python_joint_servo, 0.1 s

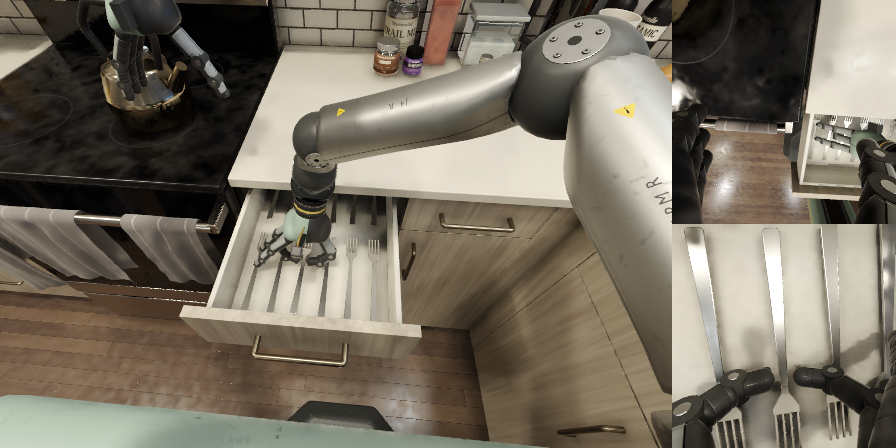R joints 104 -5 -121 85 -50 29 95, 450 106 7, -23 14 -96, 3 99 13, 14, tips 0 -17 129, 23 91 138, 0 15 131, -23 91 138. L joints 140 25 -140 73 -84 48 -150, 594 314 313, 0 0 -100, 0 -100 0, 126, tips 0 76 145, 23 -74 147, 0 -74 147, -23 -74 147. Torso joints 628. Camera 130 8 572, 61 5 -79, 8 -100 0
right.servo_j([1.815, -0.080, -2.106, 1.483, -0.876, 0.510, 1.654])
right.gripper.move(0.014)
right.move_thumb(0.000, -0.017, 0.129)
right.move_index(0.023, 0.091, 0.138)
right.move_middle(0.000, 0.015, 0.131)
right.move_ring(-0.023, 0.091, 0.138)
left.servo_j([2.435, 0.443, -2.439, 1.275, -1.462, 0.833, -2.612])
left.gripper.move(0.126)
left.move_thumb(0.000, 0.076, 0.145)
left.move_index(0.023, -0.074, 0.147)
left.move_middle(0.000, -0.074, 0.147)
left.move_ring(-0.023, -0.074, 0.147)
torso.move(0.628)

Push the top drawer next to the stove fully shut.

right.servo_j([1.840, -0.077, -2.090, 1.490, -0.896, 0.536, 1.654])
right.gripper.move(0.015)
right.move_middle(0.000, 0.016, 0.131)
left.servo_j([2.436, 0.444, -2.438, 1.276, -1.462, 0.832, -2.611])
